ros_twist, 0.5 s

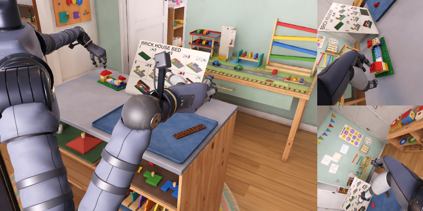R 443 -242 1174, 40 92 3, 90 -39 -19, 96, tips 15 -12 123, 21 106 124, 4 106 125, -13 107 122, -28 104 102. L 417 729 875, 19 17 -97, -67 75 0, 28, tips 15 -17 124, 15 -76 125, 7 -44 74, -10 -40 66, -21 -39 60. Base. Camera 123 -782 1421, 36 80 -47, 92 -40 2

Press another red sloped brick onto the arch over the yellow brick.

right_twist: {linear: {x: 0.000, y: 0.000, z: 0.000}, angular: {x: 0.00, y: 0.00, z: 0.00}}
right_gripper: {position: 0.096}
right_thumb: {thumb_x: 0.000, thumb_y: 0.000, thumb_z: 0.000}
right_index: {index_x: 0.000, index_y: 0.000, index_z: 0.000}
right_middle: {middle_x: 0.000, middle_y: 0.000, middle_z: 0.000}
right_ring: {ring_x: 0.000, ring_y: 0.000, ring_z: 0.000}
right_little: {little_x: 0.000, little_y: 0.000, little_z: 0.000}
left_twist: {linear: {x: -0.018, y: 0.005, z: -0.027}, angular: {x: -0.22, y: 0.18, z: 0.71}}
left_gripper: {position: 0.028}
left_thumb: {thumb_x: 0.000, thumb_y: 0.000, thumb_z: 0.000}
left_index: {index_x: 0.000, index_y: 0.000, index_z: 0.000}
left_middle: {middle_x: 0.000, middle_y: 0.000, middle_z: 0.000}
left_ring: {ring_x: 0.000, ring_y: 0.000, ring_z: 0.000}
left_little: {little_x: 0.000, little_y: 0.000, little_z: 0.000}
cmd_vel: {linear: {x: 0.000, y: 0.000}, angular: {z: 0.000}}
